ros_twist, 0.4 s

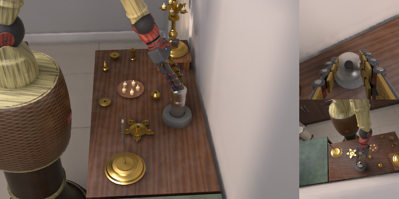R 613 141 973, 51 -15 -84, -30 -96 -1, 40. Camera 570 -1107 1980, -4 75 -66, 100 6 1

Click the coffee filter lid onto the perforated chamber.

twist: {linear: {x: -0.036, y: 0.012, z: 0.114}, angular: {x: 0.00, y: 0.01, z: 0.00}}
gripper: {position: 0.040}
